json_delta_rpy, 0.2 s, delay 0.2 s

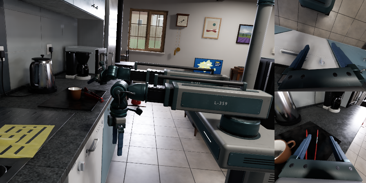R 735 -385 978, 59 -69 -42, -76 -65 0, 64. L 504 147 841, 0 0 -100, -36 93 0, 80. Camera 425 864 1267, 2 -97 -25, -100 -4 8

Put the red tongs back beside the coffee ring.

{"right": {"position": {"x": -2.6, "y": 12.7, "z": 0.1}, "rotation": {"roll": 0.0, "pitch": 0.0, "yaw": 1.5}}}
